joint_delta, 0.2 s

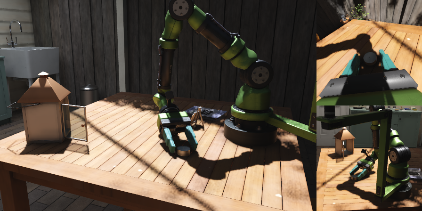R joints 22 45 -13 130 38 91 -25, 267 27 23, 10 90 -42, 99 -11 0, 58. Camera 621 679 346, -37 -89 -26, -92 39 0

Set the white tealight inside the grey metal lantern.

R497505502499508496498500
